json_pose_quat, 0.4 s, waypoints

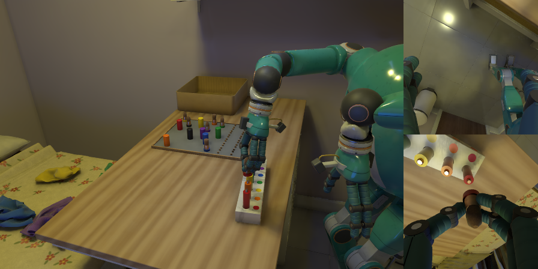R 545 178 958, 23 15 -96, -20 97 10, 10, tips 0 -13 144, 12 15 146, -12 12 146. L 375 378 955, 0 0 -100, 0 -100 0, 126, tips 0 75 145, 12 -74 147, -12 -74 147. Camera 706 899 1411, -5 -90 -44, -100 8 -4
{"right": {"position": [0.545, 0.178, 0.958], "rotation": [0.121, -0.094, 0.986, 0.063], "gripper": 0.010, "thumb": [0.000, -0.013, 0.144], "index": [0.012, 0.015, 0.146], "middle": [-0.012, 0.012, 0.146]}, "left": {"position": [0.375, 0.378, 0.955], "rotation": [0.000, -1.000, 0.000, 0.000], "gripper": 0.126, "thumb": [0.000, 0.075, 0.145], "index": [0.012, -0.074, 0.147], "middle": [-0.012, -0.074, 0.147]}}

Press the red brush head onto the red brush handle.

{"right": {"position": [0.548, 0.181, 0.932], "rotation": [0.125, -0.097, 0.987, 0.037], "gripper": 0.000, "thumb": [0.000, 0.010, 0.132], "index": [0.012, -0.006, 0.137], "middle": [-0.012, -0.006, 0.137]}}
